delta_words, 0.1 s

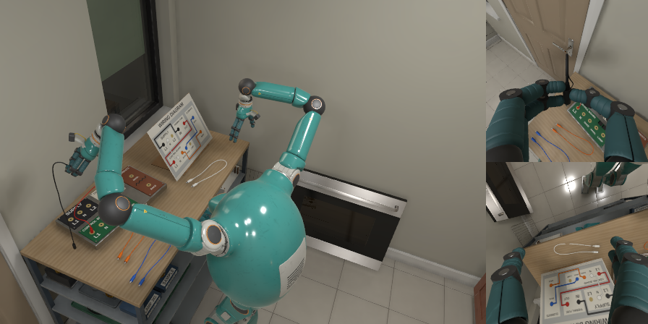R 70 1057 1475, 0 100 0, -61 0 -79, 126, tips 0 -75 146, 12 74 147, -12 74 147. L -531 910 1001, -69 70 -18, -24 0 97, 5, tips 0 12 130, 12 -10 130, -12 -11 131. Base. Camera 1386, 4 64 76, 100 -7 0

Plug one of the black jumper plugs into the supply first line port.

L right 0 close 5t500483489i500516487m500516490 B500500500
